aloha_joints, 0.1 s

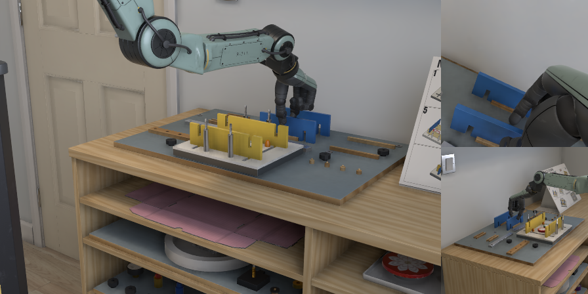R joints 4 24 67 17 -52 -10, 751 27 73, 4 18 -98, 100 6 5, 10, tips 19 35 148, 21 77 150, 8 52 89, -13 48 79. Torso joints 764. Base. Camera -442 -1012 495, 64 70 -31, 74 -68 0
[0.075, 0.420, 1.162, 0.289, -0.914, -0.178, 0.09, 0.019, 0.035, 0.148, 0.021, 0.077, 0.150, 0.008, 0.052, 0.089, -0.013, 0.048, 0.079, 0.764, 0.000, 0.000, 0.000]

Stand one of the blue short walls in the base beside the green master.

[0.075, 0.420, 1.163, 0.289, -0.914, -0.178, 0.03, 0.019, 0.039, 0.148, 0.022, 0.071, 0.150, 0.008, 0.052, 0.089, -0.013, 0.048, 0.079, 0.764, 0.000, 0.000, 0.000]
